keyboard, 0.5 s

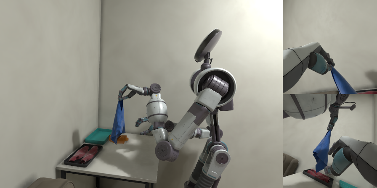R 19 485 1438, -81 47 -36, -50 -87 -1, 49, tips 21 23 153, 30 93 155, 6 93 154. L -135 236 1353, -72 68 -14, 67 73 13, 0, tips 20 -54 152, 35 -62 155, 5 -59 154. Base. Camera 704, 1 14 99, 100 -6 0

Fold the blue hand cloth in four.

R> r35 s25 k1 e9 j14 L> r32 k1 j2
